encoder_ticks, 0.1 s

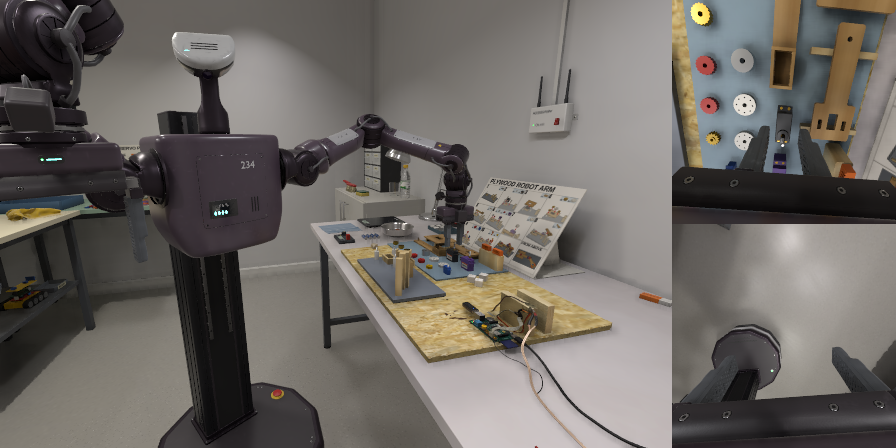R joints -12 139 27 106 -80 47 128, 425 -323 298, 0 0 -100, 0 -100 0, 110. L joints -3 112 -26 77 -66 27 48, 329 666 85, 0 0 -100, 50 87 0, 33. Torso joints 592. Base. Camera 847 -339 410, -72 66 -23, 68 73 -3
1909,3630,2351,3258,1135,2587,3505,110,2019,3318,1749,2922,1294,2359,2598,33,592,0,0,2048

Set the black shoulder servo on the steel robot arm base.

1909,3629,2351,3258,1135,2587,3505,110,2000,3292,1755,2916,1313,2338,2602,33,592,0,0,2048
